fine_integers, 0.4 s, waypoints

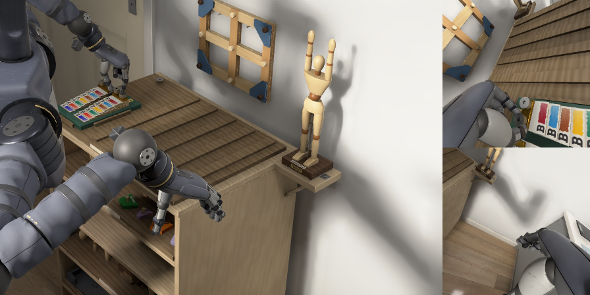R 341 -360 257, 0 0 -100, 94 34 0, 96, tips 15 -12 123, 21 106 124, 4 106 125, -13 107 122, -28 104 102. L 307 544 79, 0 0 -100, -94 33 0, 7, tips 16 -31 124, 15 -63 125, 7 -45 63, -11 -42 56, -22 -42 51. Base. Camera 126 -1453 1109, 21 82 -53, 97 -23 4
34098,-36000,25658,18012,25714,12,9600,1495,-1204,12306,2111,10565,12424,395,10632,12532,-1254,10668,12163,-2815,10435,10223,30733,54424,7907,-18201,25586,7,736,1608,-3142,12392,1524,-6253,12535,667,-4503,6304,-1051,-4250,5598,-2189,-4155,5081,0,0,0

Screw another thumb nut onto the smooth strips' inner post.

34097,-35974,25675,18010,25710,7,9600,1492,-1200,12307,2113,10562,12425,393,10631,12533,-1256,10665,12164,-2816,10434,10224,30853,54508,7950,-24205,20017,-4,1141,1605,-2829,12427,1460,-6559,12550,663,-4511,6305,-1007,-4203,5629,-2111,-4077,5158,-6,-2,3
